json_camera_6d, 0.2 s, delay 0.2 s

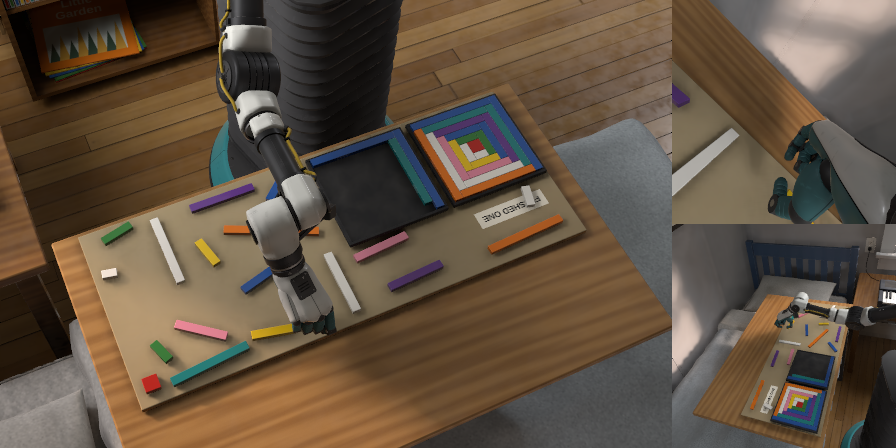R -41 166 1664, -4 51 86, 58 71 -39, 13, tips 17 27 106, 17 67 108, 7 43 74, -10 40 66, -21 40 59. Base. Camera 1563, 4 -51 -86
{"arm": {"position": [-0.041, 0.166, 1.664], "rotation": [0.814, -0.482, 0.323, 0.579, 0.715, -0.392], "gripper": 0.013, "thumb": [0.017, 0.027, 0.106], "index": [0.017, 0.067, 0.108], "middle": [0.007, 0.043, 0.074], "ring": [-0.010, 0.040, 0.066], "little": [-0.021, 0.040, 0.059]}, "base": [0.000, 0.000, 0.000]}

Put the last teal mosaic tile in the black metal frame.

{"arm": {"position": [-0.039, 0.164, 1.665], "rotation": [0.813, -0.480, 0.329, 0.580, 0.714, -0.392], "gripper": 0.013, "thumb": [0.017, 0.026, 0.107], "index": [0.017, 0.067, 0.108], "middle": [0.007, 0.044, 0.073], "ring": [-0.010, 0.040, 0.065], "little": [-0.021, 0.040, 0.059]}, "base": [0.000, -0.012, -0.010]}
